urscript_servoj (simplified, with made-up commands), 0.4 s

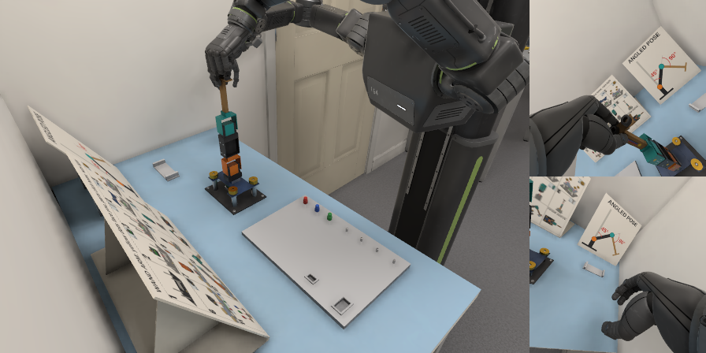R joints 130 82 -123 123 73 -65 44, 474 -338 211, 0 0 -100, 100 0 0, 35, tips 13 15 105, 20 62 105, 6 63 106, -8 34 55, -18 33 50. L joints 133 -5 -115 81 98 -81 101, 526 -72 315, 4 3 -100, -92 -40 -5, 0, tips 13 -32 104, 14 -47 105, 5 -38 53, -8 -35 47, -18 -35 43. Torso joints 632. Base. Camera 634 656 557, -21 -79 -57, -96 29 -4
right: servoj([2.2713, 1.4328, -2.1538, 2.1400, 1.2747, -1.1272, 0.7697])
right: rq_move(144)
right: set_thumb([0.013, 0.015, 0.105])
right: set_index([0.020, 0.062, 0.105])
right: set_middle([0.006, 0.063, 0.106])
right: set_ring([-0.008, 0.034, 0.055])
right: set_little([-0.018, 0.033, 0.050])
left: servoj([2.3189, -0.0786, -2.0090, 1.4165, 1.7086, -1.4090, 1.7627])
left: rq_move(255)
left: set_thumb([0.013, -0.032, 0.104])
left: set_index([0.014, -0.047, 0.105])
left: set_middle([0.005, -0.038, 0.053])
left: set_ring([-0.008, -0.035, 0.047])
left: set_little([-0.018, -0.035, 0.043])
set_torso([0.632])
set_base([0.000, 0.000, 0.0000])

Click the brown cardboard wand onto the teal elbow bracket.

right: servoj([2.2728, 1.4313, -2.1525, 2.1379, 1.2780, -1.1289, 0.7681])
right: set_thumb([0.013, 0.014, 0.105])
right: set_index([0.020, 0.063, 0.105])
right: set_little([-0.018, 0.033, 0.049])
left: servoj([2.3059, -0.0783, -2.0077, 1.4222, 1.6949, -1.4079, 1.7735])
left: rq_move(254)
left: set_thumb([0.018, -0.060, 0.089])
left: set_index([0.020, -0.021, 0.089])
left: set_middle([0.005, -0.037, 0.053])
left: set_ring([-0.009, -0.035, 0.047])
left: set_little([-0.018, -0.034, 0.043])
set_torso([0.631])
